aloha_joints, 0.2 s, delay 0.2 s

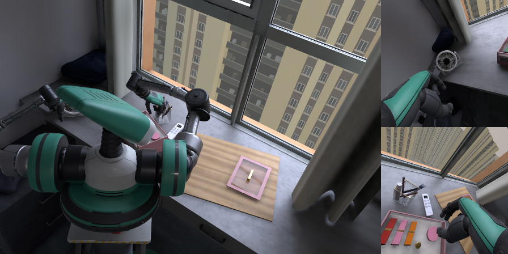R joints 112 21 -108 84 81 -106 134, 543 -132 1011, 0 1 -100, 23 -97 -1, 24, tips 15 27 125, 23 66 126, 6 67 125, -10 40 66, -21 39 60. L joints 49 76 -34 130 58 -84 56, 453 283 1029, 0 -1 -100, -99 -17 0, 23, tips 15 -21 124, 15 -73 126, 7 -44 74, -10 -40 66, -22 -39 60. Torso joints 268. Base. Camera -689 -118 2046, 73 -12 -67, -5 -99 13
[0.859, 1.324, -0.586, 2.272, 1.016, -1.468, 0.983, 0.24, 0.015, -0.021, 0.124, 0.015, -0.073, 0.126, 0.007, -0.044, 0.074, -0.010, -0.040, 0.066, -0.022, -0.039, 0.060, 1.954, 0.368, -1.893, 1.470, 1.408, -1.845, 2.347, 0.25, 0.015, 0.027, 0.125, 0.023, 0.066, 0.126, 0.006, 0.067, 0.125, -0.010, 0.040, 0.066, -0.021, 0.039, 0.060, 0.268, 0.000, 0.000, 0.000]

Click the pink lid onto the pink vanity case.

[0.864, 1.317, -0.587, 2.276, 1.012, -1.478, 0.986, 0.25, 0.015, -0.021, 0.124, 0.015, -0.073, 0.126, 0.006, -0.044, 0.074, -0.010, -0.041, 0.065, -0.021, -0.039, 0.060, 1.955, 0.376, -1.894, 1.478, 1.408, -1.843, 2.348, 0.25, 0.015, 0.027, 0.125, 0.023, 0.066, 0.126, 0.006, 0.067, 0.125, -0.010, 0.040, 0.065, -0.021, 0.039, 0.060, 0.268, 0.044, 0.055, -0.212]
